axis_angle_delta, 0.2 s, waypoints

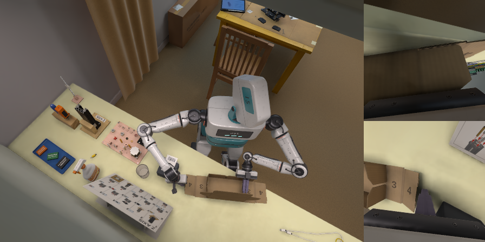R 393 -282 738, 0 27 -96, -2 -96 -27, 0. L 440 125 755, 90 -3 -43, 3 100 -1, 2. Base. Camera 699 -278 2233, -46 -3 -89, -8 100 1

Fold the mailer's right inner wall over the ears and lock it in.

right position: 0.2 2.6 1.0; rotation: 0.97 -0.23 -0.04 4.2; gripper: 0.0
left position: 0.2 0.0 -0.5; rotation: 0.27 -0.91 0.32 0.9; gripper: 0.0
base: 0.0 0.0 0.0
